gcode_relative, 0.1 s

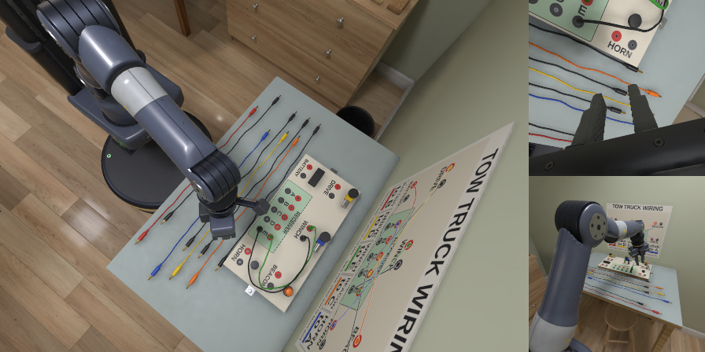R 620 -135 165, 18 -20 -96, 68 -69 27, 28. Base. Camera 708 -175 831, -13 29 -95, 80 59 7

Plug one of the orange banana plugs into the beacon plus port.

G91 G1 X-1.0 Y-18.6 Z-0.1 A-4.6 B3.4 C3.3 S28.3
